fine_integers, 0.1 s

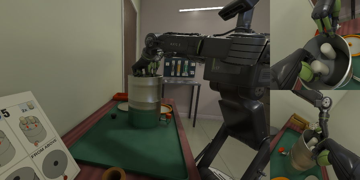R 437 -197 280, 20 17 -97, 73 63 26, 0, tips 16 41 124, 25 54 126, 4 54 125, -10 43 56, -22 42 51. L 543 -107 252, 0 -1 -100, -26 97 -1, 29, tips 17 -16 124, 16 -75 126, 6 -45 63, -10 -43 56, -22 -42 51. Base. Camera 766 503 359, -28 -93 -23, -96 28 1
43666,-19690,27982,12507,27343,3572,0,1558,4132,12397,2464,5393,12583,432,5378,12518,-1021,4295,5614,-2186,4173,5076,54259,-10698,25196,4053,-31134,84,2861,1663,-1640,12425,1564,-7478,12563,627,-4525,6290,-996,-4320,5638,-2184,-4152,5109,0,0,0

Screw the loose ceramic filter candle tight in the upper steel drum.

43682,-19800,27890,12525,27343,3561,22,1633,6410,11386,2032,3899,11895,487,4322,11963,-1055,4244,5579,-2148,4171,5068,54291,-10799,25216,4203,-31105,62,3147,1666,-1337,12427,1560,-7780,12564,625,-4527,6281,-996,-4219,5638,-2150,-4153,5101,3,-7,-3
